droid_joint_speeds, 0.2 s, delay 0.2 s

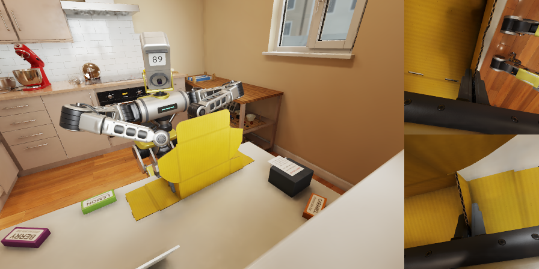R joints 118 43 -125 114 -97 62 74, 472 -189 798, 34 -2 -94, -7 -100 0, 3. L joints 107 16 -99 102 -74 83 -9, 375 5 840, -1 0 -100, -100 6 1, 3. Torso joints 240. Base. Camera 978 -420 1309, -71 53 -45, 61 79 -3

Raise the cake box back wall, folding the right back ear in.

[0.02, 0.01, 0.01, 0.01, 0.02, 0.02, -0.01, 1.00, 0.19, 0.06, 0.15, -0.05, 0.23, 0.16, -0.06, 0.86, 0.004, 0.000, 0.000, 0.00]
